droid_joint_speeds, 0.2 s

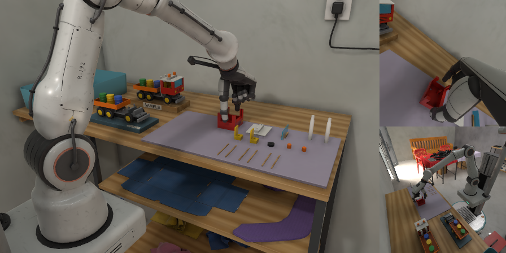R joints 14 15 105 16 29 -42, 689 -95 66, 1 0 -100, 100 4 1, 59, tips 21 12 177, 22 121 178, 9 62 105, -14 57 93, -30 56 84. Torso joints 375. Base. Camera -258 -545 465, 76 51 -40, 55 -84 -3

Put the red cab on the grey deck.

[-0.01, -0.01, 0.01, -0.01, -0.01, 0.02, 0.57, 0.000, 0.000, 0.000, 0.000, 0.000, 0.000, 0.000, 0.000, 0.000, 0.000, 0.000, 0.000, 0.000, 0.000, 0.000, 0.000, 0.000, 0.000, 0.00]
